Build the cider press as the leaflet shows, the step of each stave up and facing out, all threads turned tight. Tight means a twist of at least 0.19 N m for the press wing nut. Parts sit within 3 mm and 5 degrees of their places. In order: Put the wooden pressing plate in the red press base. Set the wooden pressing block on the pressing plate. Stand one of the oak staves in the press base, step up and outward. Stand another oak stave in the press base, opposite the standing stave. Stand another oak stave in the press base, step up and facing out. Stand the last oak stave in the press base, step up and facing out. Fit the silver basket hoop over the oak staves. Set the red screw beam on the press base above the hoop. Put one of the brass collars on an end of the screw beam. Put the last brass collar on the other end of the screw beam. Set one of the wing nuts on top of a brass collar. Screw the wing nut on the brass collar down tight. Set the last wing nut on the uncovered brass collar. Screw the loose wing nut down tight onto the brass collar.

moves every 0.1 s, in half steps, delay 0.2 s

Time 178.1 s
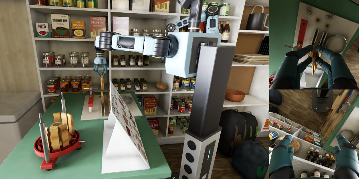C518 R565536577500600500420500440112t519434631i519566631m481566631r481434631e637456567 L436566543500600500585500552004t519510631i519490631m481489632r481511632e464506472

L460464392499454498500
L455484381499452498500m500504498r500496498
L454492379497452499500
L454494379497452499500r500496498
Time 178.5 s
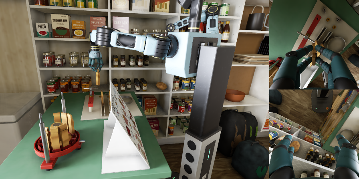C518 R565536577500600500420500440112t519434631i519566631m481566631r481434631e637456567 L430556529500600501568499573004t519510631i519490631m481489631r481511632e463501460

L454494379497452499500
L456496378500452500500m500505498
L456494378500452500500
L456494378498452501500r500495498
